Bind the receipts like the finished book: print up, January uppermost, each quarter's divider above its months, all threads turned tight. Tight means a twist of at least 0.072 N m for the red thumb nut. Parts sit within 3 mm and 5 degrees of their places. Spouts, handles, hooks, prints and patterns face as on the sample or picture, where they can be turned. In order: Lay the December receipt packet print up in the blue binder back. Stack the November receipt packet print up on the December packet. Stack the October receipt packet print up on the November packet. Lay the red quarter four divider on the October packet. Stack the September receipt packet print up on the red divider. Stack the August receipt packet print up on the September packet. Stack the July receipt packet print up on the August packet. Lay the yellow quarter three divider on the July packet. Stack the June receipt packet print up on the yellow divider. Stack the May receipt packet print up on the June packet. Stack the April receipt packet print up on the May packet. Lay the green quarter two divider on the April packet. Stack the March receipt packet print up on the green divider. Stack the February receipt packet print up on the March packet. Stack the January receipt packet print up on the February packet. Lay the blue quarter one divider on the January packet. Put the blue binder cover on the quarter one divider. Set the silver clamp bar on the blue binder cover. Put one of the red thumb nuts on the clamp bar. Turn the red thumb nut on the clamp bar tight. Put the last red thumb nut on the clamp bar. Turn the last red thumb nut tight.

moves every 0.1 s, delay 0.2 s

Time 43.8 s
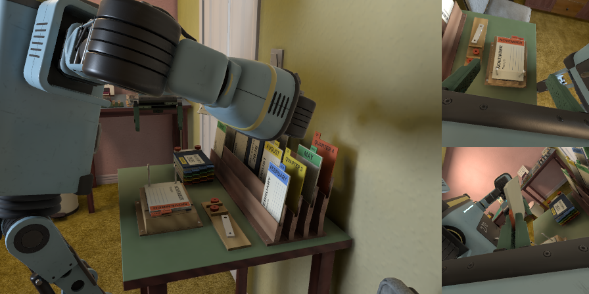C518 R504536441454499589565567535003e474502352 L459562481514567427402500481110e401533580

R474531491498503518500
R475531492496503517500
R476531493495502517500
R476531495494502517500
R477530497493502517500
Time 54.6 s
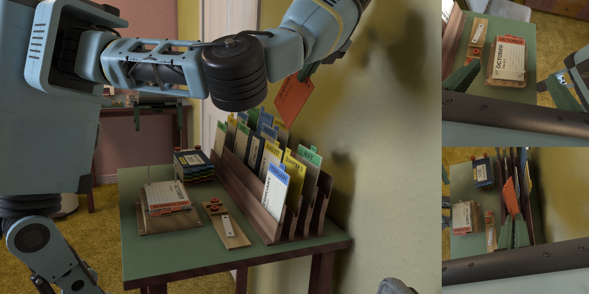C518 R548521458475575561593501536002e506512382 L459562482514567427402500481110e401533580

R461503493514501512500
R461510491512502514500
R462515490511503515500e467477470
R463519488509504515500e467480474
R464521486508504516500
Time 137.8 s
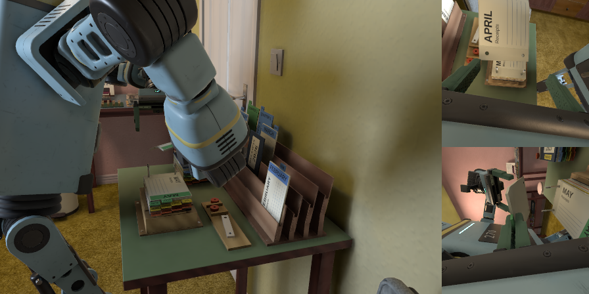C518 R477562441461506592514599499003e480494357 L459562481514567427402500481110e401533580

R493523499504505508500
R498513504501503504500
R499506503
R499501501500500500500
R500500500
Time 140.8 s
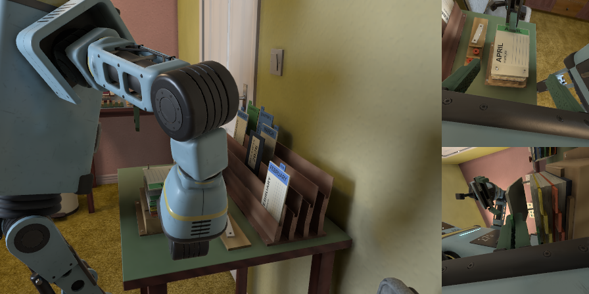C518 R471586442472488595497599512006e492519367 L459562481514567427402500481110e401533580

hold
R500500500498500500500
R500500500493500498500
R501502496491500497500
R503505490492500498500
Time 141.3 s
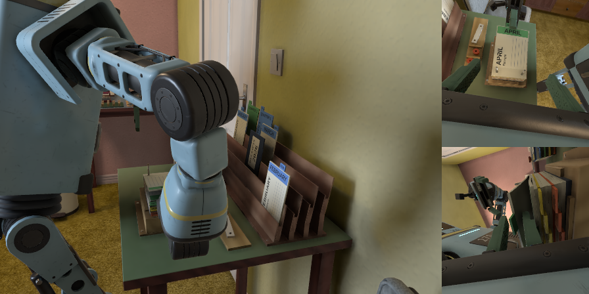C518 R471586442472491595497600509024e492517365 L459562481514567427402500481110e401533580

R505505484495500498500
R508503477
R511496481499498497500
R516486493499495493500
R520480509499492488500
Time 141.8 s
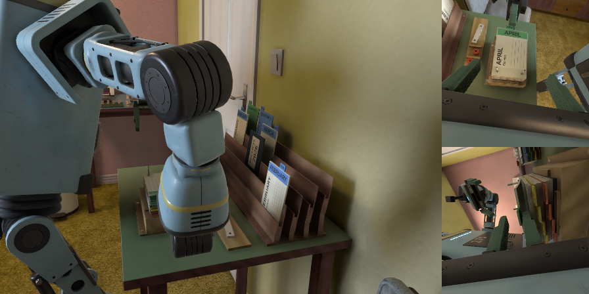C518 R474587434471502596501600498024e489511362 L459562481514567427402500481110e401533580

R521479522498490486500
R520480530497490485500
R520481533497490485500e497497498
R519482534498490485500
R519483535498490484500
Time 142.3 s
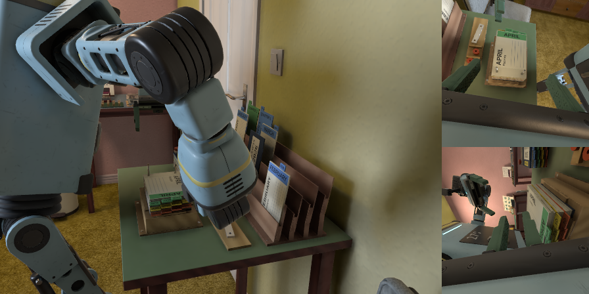C518 R484577443457514589526597497024e486504360 L459562481514567427402500481110e401533580

R518483536497491484500
R518484536497491485500
R517485536497491485500
R518485537496491484500
R517485537496491484500
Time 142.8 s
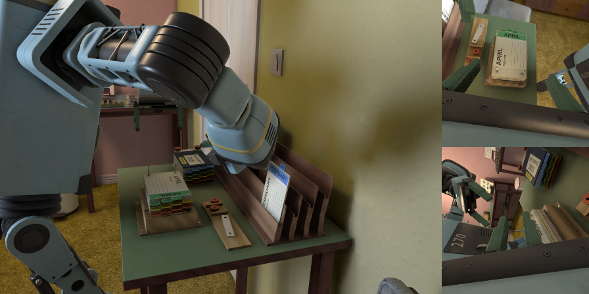C518 R495568463448533579553585499024e492509365 L459562481514567427402500481110e401533580

R517485537496492484500
R517486537496492484500
R517487538496492484500
R517488539496493483500e523509537
R516488538496493483500
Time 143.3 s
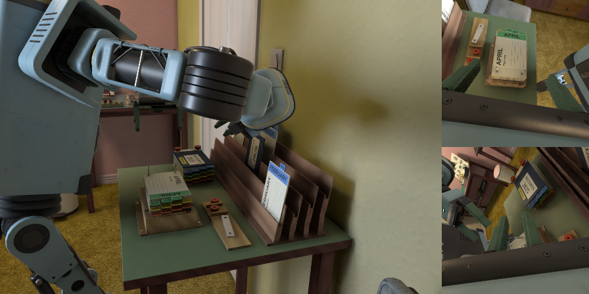C518 R504560483449555566576565505024e504518380 L459562481514567427402500481110e401533580

R516488538495493483500
R516490538495494484500
R516489539496494483500
R516490539495494483500
R516491539495494483500
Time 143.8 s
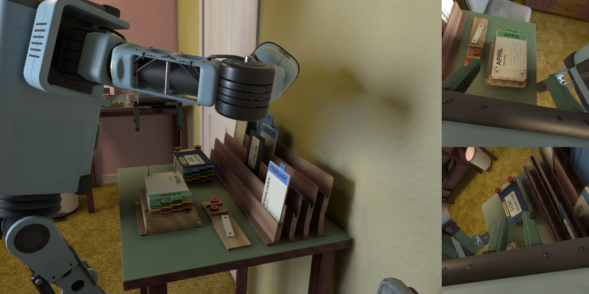C518 R514554505462574555591539512024e514519404 L459562481514567427402500481110e401533580

R515492538495495483500
R515492538495495482500
R515493539495495482500
R515495539495496482500e497483545
R515497539496497482500
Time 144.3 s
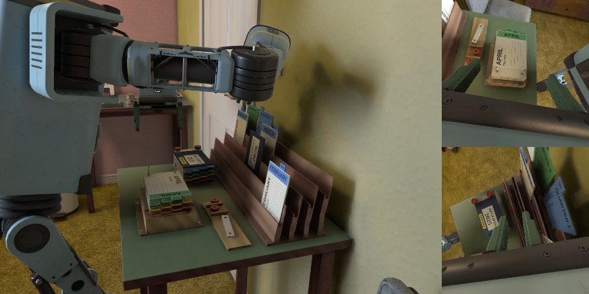C518 R523549526483589543598509520024e518513431 L459562481514567427402500481110e401533580

R515499539496497482500
R514503540495497482500
R512510536496497485500
R508521528497498491500
R502528517498499498500
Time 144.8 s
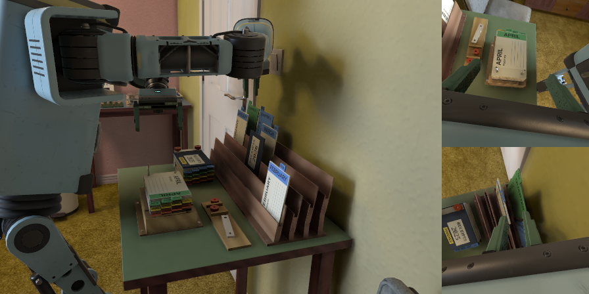C518 R531548548511593534594479527024e512507456 L459562481514567427402500481110e401533580

R497530506498500504500
R495527499499500506500
R494520498499500505500
R496512499499500503500
R498505500
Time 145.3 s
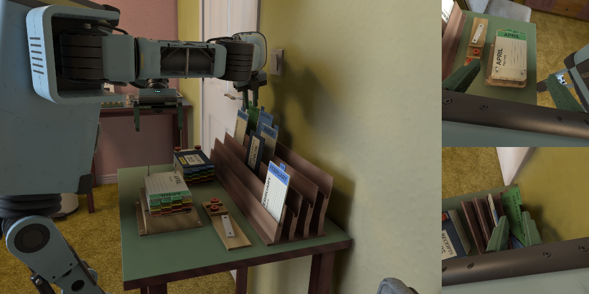C518 R531562554510595531594481529024e509513462 L459562481514567427402500481110e401533580

hold
hold
hold
hold
R500500500500500500476
hold
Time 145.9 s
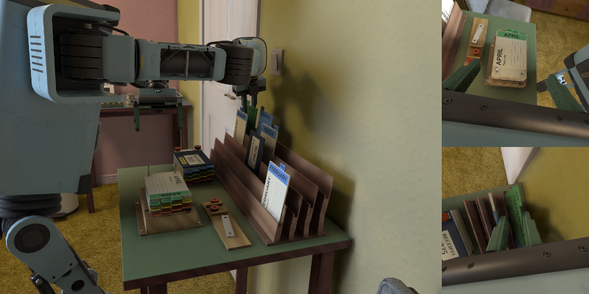C518 R530564554508595530594483530024e509514462 L459562481514567427402500481110e401533580

hold
hold
hold
hold
R500494500
R500483500
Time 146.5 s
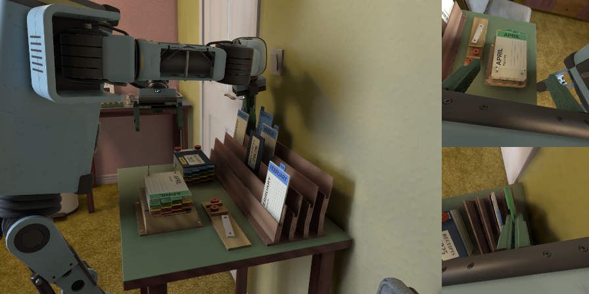C518 R530564554508595530594483530002e509514462 L459562481514567427402500481110e401533580

R500470500
R500461500
R499454500
R499449500
R498449497502500502500
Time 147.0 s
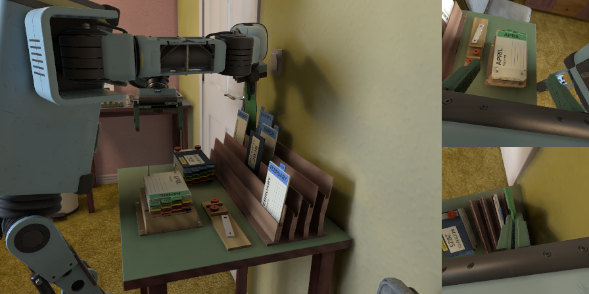C518 R530547554508595530594483529002e509505463 L459562481514567427402500481110e401533580

R497451492505499505500
R497457487509499508500
R497463483512499511500
R496470478513499513500
R495475474513499513500
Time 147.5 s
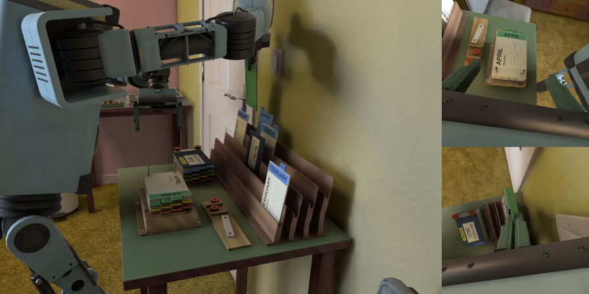C518 R528522549497591542595490529002e511497456 L459562481514567427402500481110e401533580

R494478470513499514500
R493483466513500514500
R492489463513500514500
R492494460513500514500e504519446
R491499459512501515500
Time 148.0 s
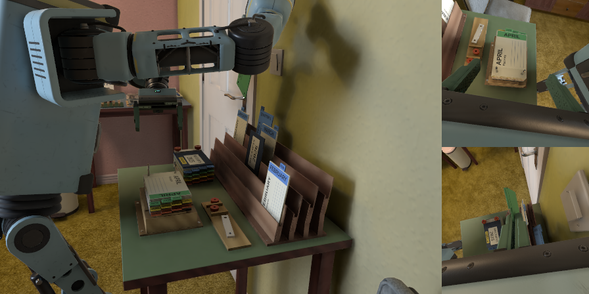C518 R525511531476574563596506529002e518505431 L459562482514567427402500481110e401533580

R491503458511502515500
R490507457511502515500
R490510456510503515500
R489514456510503516500
R488516455509504516500
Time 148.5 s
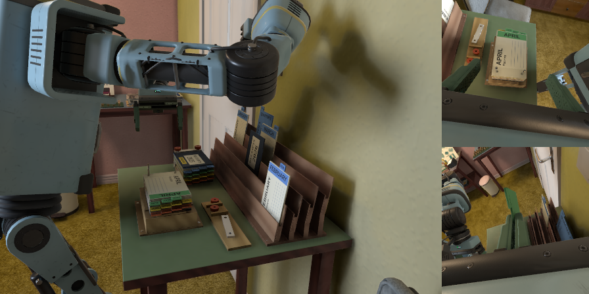C518 R519513508462550578592526528002e513515400 L459562481514567427402500481110e401533580

R488518455508505516500
R488520456507505516500
R487523457506505517500
R486524458505505517500
R486524459504506516500e468470471
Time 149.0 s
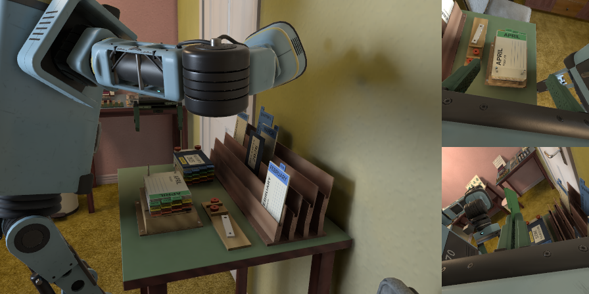C518 R512523483459525588583550525002e496509369 L459562481514567427402500481110e401533580

R486525459504506516500
R485526460503506516500
R483528461501507517500
R482529463500507517500
R481531465499507516500
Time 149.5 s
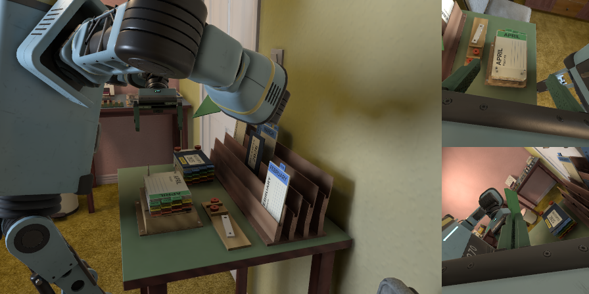C518 R503537461467507594566572518002e481495357 L459562481514567427402500481110e401533580

R480532467498507517500
R480531469498507517500
R478532472497507516500
R476533476496507516500
R475532480496507517500
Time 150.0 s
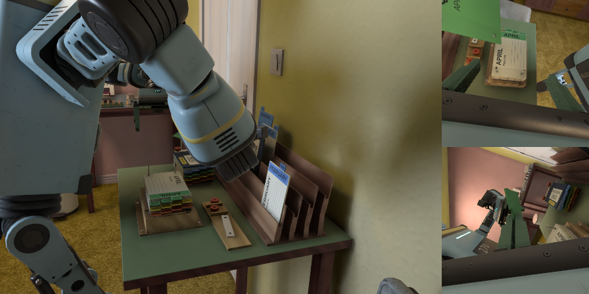C518 R492554443480501598542590508002e476491355 L459562481514567427402500481110e401533580

R473532484495507517500
R472530490495506516500
R472528497495506515500
R475523502495505513500
R481515504496504510500
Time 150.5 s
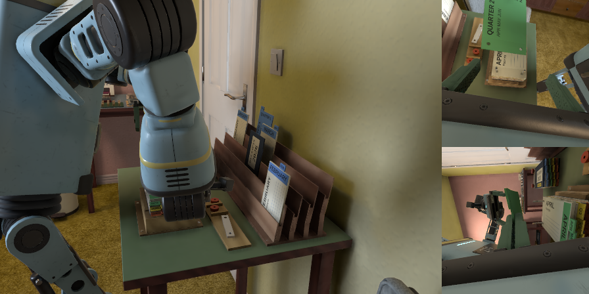C518 R477571436493505600513599496002e480496357 L459562481514567427402500481110e401533580

R488509504498502506500
R495504502
hold
hold
R499501504500502500500
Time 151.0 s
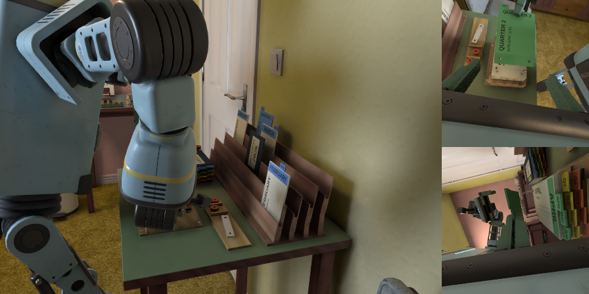C518 R472576437496508600502600492002e482499358 L459562481514567427402500481110e401533580

R498503508499504500500
R499505510
R500506510500501500500
R500506507
R500506502
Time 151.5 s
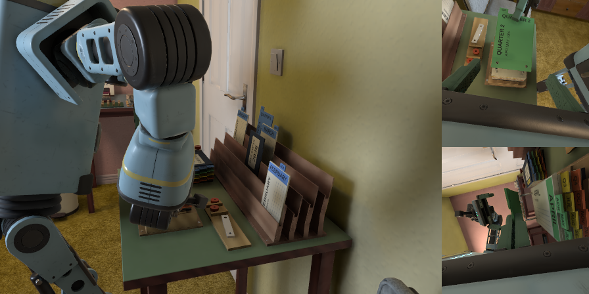C518 R471578441500508600502600492002e484503359 L459562481514567427402500481110e401533580

R499505500
R498504499
R499503500
R501503501
R502503501
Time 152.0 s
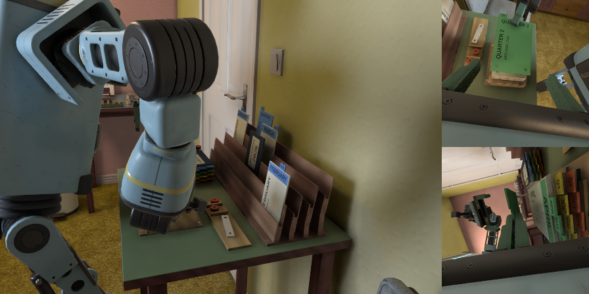C518 R471580441500508600502600492002e485505359 L459562481514567427402500481110e401533580

R502502500
R501502498
R499504498
R499509499
R499512501
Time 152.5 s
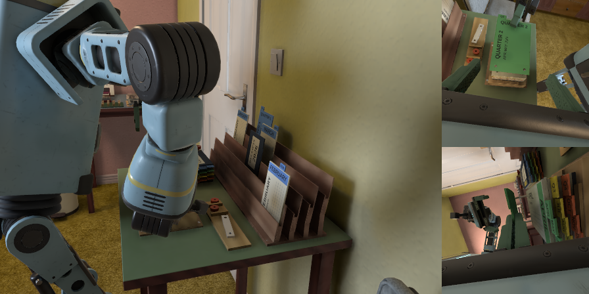C518 R471582441500508600502600492002e486507360 L459562481514567427402500481110e401533580

R499508502
hold
R500500500
hold
hold
hold
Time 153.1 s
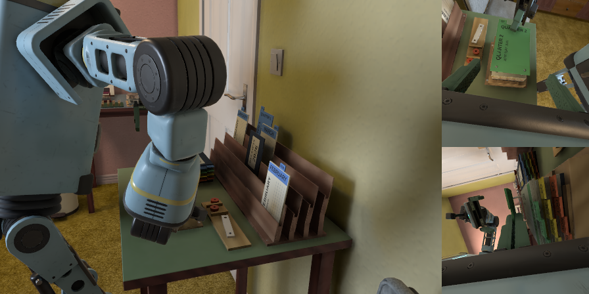C518 R471585442500508600502600492002e488510361 L459562481514567427402500481110e401533580

hold
R501500499
R501500498
R499500499
R498500501
R499500502
R501500502
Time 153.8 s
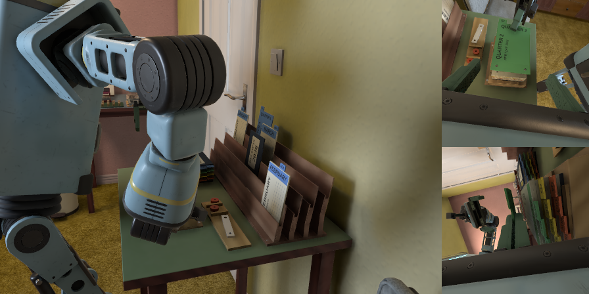C518 R471585441500508600502600492002e488510361 L459562481514567427402500481110e401533580

R502500501
hold
R501500499
R500500499
hold
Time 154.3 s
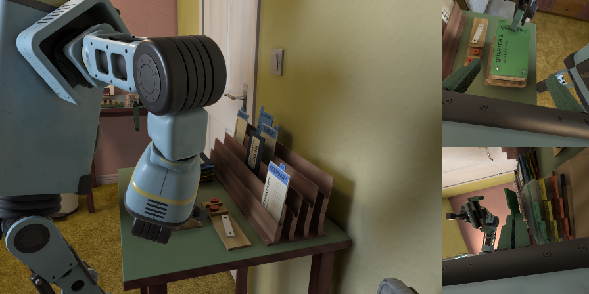C518 R471585442500508600502600492002e488510361 L459562481514567427402500481110e401533580

hold
hold
hold
R499500498
hold
hold
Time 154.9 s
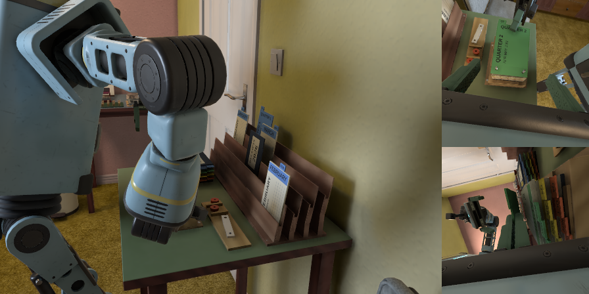C518 R471585442500508600502600492002e488510361 L459562482514567427402500481110e401533580

hold
R500500499500500500522
hold
R500500499
hold
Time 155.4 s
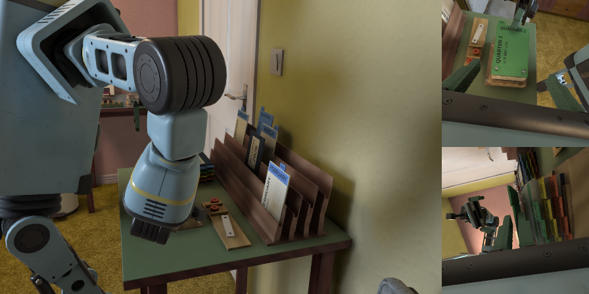C518 R471585441500508600502600492024e488510361 L459562481514567427402500481110e401533580

R501501497
R503504491
R505504483
R507502476
R514496477501497498500
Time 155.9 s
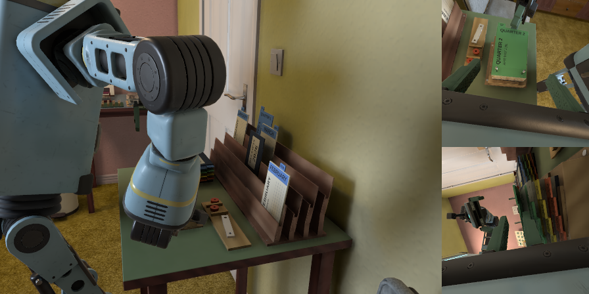C518 R472586437500509600502600491024e487510361 L459562481514567427402500481110e401533580

R524487484501491495500
R530480498500487492500e489480493
R532479512499485490500e490485494
R532481520499485489500
R529482524498485489500
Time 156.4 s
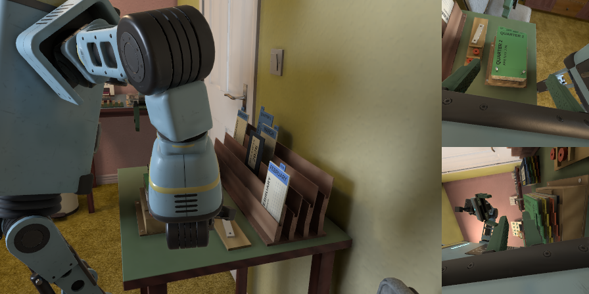C518 R485579433483509598514599493024e483501358 L459562481514567427402500481110e401533580

R527483525497486488500
R525485524496487488500
R524486524495487488500
R523487524494486488500
R521488523494487488500
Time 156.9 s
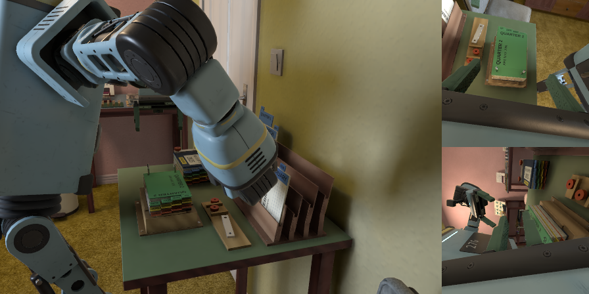C518 R500570446460522589538592494024e486502360 L459562481514567427402500481110e401533580

R520489522494488488500
R519490522494488488500
R518490522494488487500
R518491521493488487500
R517491520492488487500
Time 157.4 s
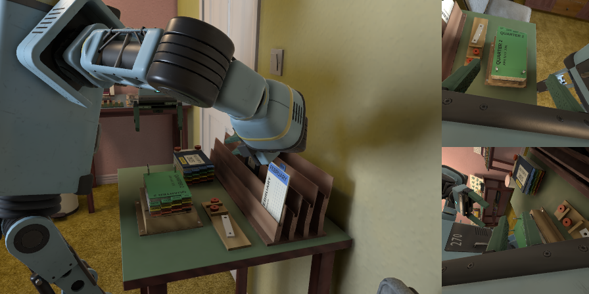C518 R511565458448543573560580496024e493509366 L459562481514567427402500481110e401533580

R516492520492489487500
R516493520492489487500
R515493519492489487500
R515493519492489486500
R514494519492490486500
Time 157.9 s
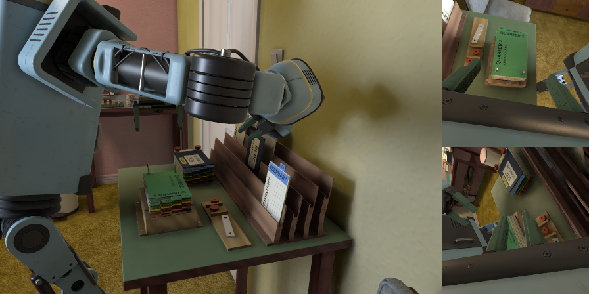C518 R520560469447566553578562500024e503518379 L459562481514567427402500481110e401533580

R514495518492490486500e516501530
R513495518492490486500
R513495518492490486500
R513496517491490486500
R513496517491491486500
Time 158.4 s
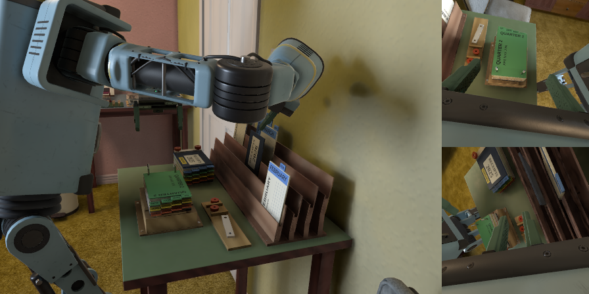C518 R528557479459586532591540509024e512519396 L459562481514567427402500481110e401533580

R512497517492491486500
R512497517492491485500
R512498516491491485500
R512499517491491485500
R513505518492492487500
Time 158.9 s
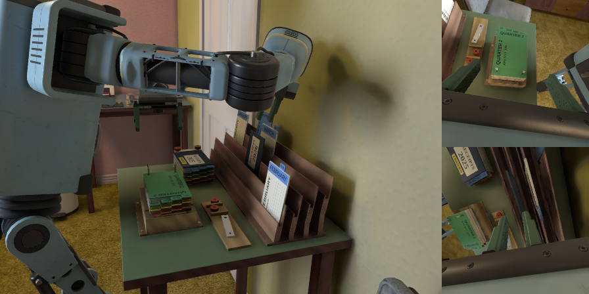C518 R535555488480597511596517521024e517517413 L459562481514567427402500481110e401533580

R513513519494494489500
R509520515496496493500
R502526506498498497500
R498525500
R497519499
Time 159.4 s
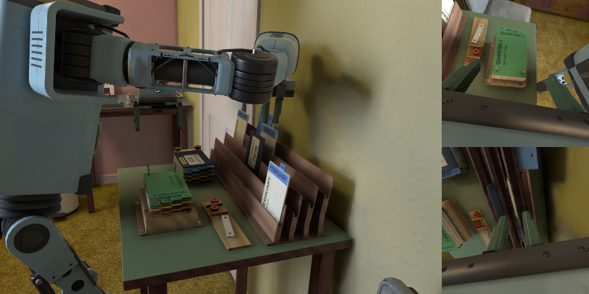C518 R540563496496600499595504529024e517518425 L459562482514567427402500481110e401533580

R498512499
R499506500
hold
R500500500
hold
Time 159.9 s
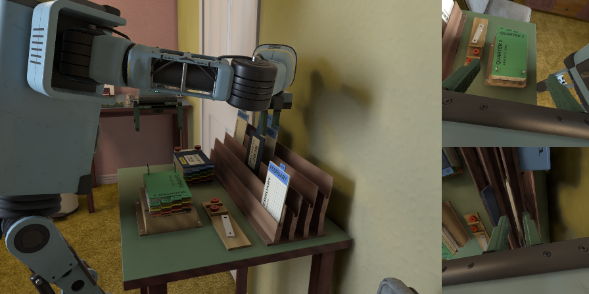C518 R540569496496600499595504529024e517521424 L459562481514567427402500481110e401533580

R500499500500500500476
hold
hold
hold
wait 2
R500494500
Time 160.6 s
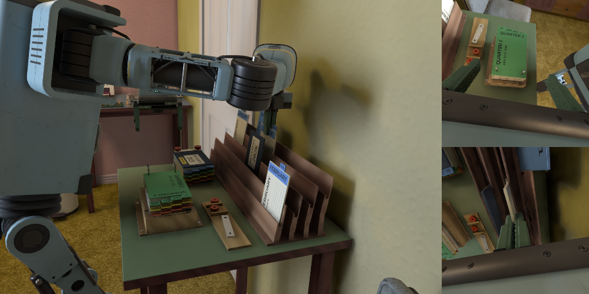C518 R540569496496600499595504529003e517521424 L459562481514567427402500481110e401533580

R500483500
R501471500
R502461500
R502454500
R504450501e501471507
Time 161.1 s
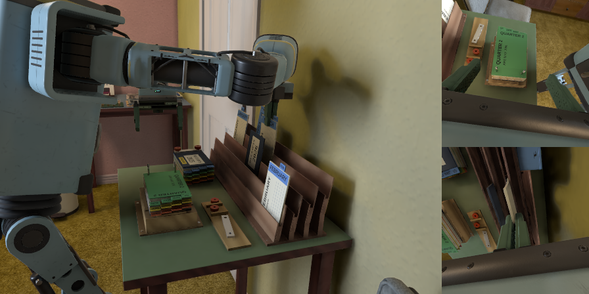C518 R540557496496600499596504529003e518516425 L459562481514567427402500481110e401533580

R503450498501500502500e500464501
R500452494505501505500e499468493
R496461490509502508500e499483485
R494472488511503511500e499495481
R492482487512503513500
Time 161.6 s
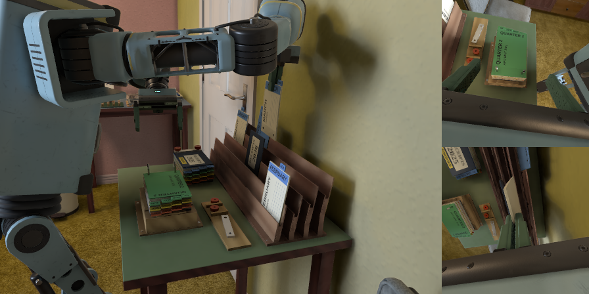C518 R540531494490599507596508528003e518501423 L459562482514567427402500481110e401533580

R490486486512503514500
R487490484512503514500
R485493483512504514500
R484497481512504514500
R484500481512504514500
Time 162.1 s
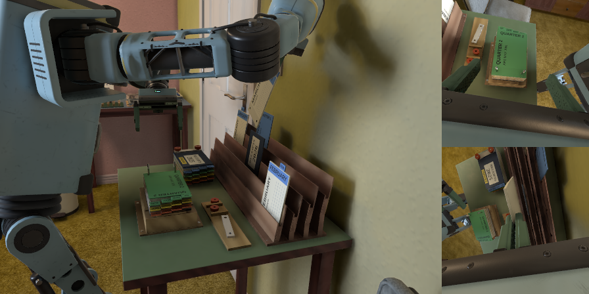C518 R534524486467589531593526526003e516505408 L459562482514567427402500481110e401533580

R483502481512505514500
R483504481511505514500
R482506480511505514500
R482508481510505515500
R482510480510506515500
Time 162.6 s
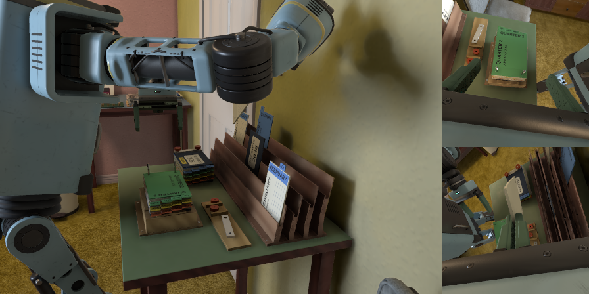C518 R524526475450569553586544525003e509511387 L459562481514567427402500481110e401533580

R481512480510506515500
R480513480509506515500
R480514480508506515500
R480515480508506515500
R480517480507506515500
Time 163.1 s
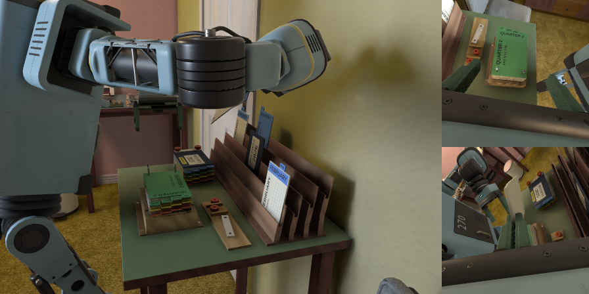C518 R513532464441541569574563525003e495509368 L459562481514567427402500481110e401533580

R479518480506507516500
R478519480505507516500
R477521480504507516500
R477522480504507516500
R476523480503508516500
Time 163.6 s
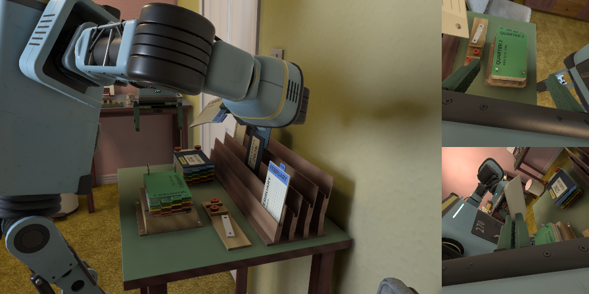C518 R501543453443515581556580524003e484502359 L459562481514567427402500481110e401533580

R475524480501508517500e489497493
R475525481500507517500
R475526482499507516500
R475528484498507516500
R475528485497506517500
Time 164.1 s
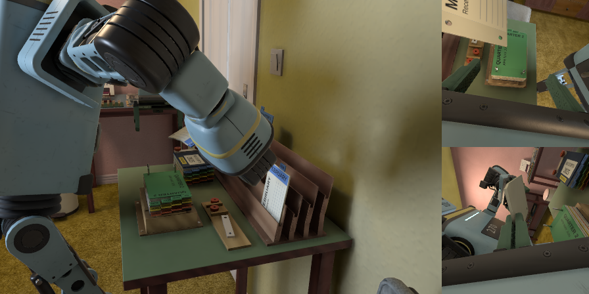C518 R488556442455496589531593519003e479500356 L459562481514567427402500481110e401533580

R474529488495506517500
R475530492494506516500
R479527497495505514500
R485520501496504511500
R491512503497502506500
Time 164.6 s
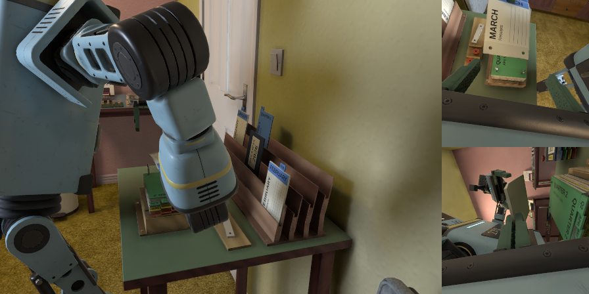C518 R474571437469492595504599510003e484504358 L459562481514567427402500481110e401533580

hold
hold
R500500500500500500500
hold
R498502502501500501500
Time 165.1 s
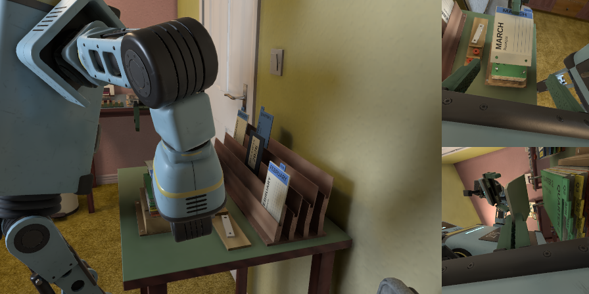C518 R472574438471493595498600507003e485506359 L459562481514567427402500481110e401533580

R496506506503501501500
R495509508503502501500
R496509509
R497507507
R498506504
